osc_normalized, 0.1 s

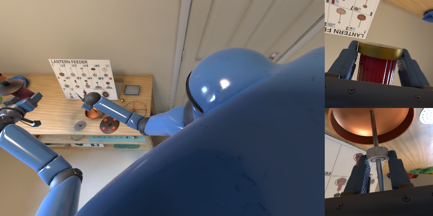R 713 7 950, 65 23 -73, -33 94 0, 32. L 800 174 1128, 86 -36 -38, 38 92 0, 65. Base. Camera 77 -49 1584, 34 -37 -86, -73 -68 0

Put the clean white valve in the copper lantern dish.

[0.002, -0.002, -0.123, 0.000, 0.000, 0.000, 0.44, 0.000, 0.000, 0.000, 0.000, 0.000, 0.000, -0.15, 0.000, 0.000, 0.000]
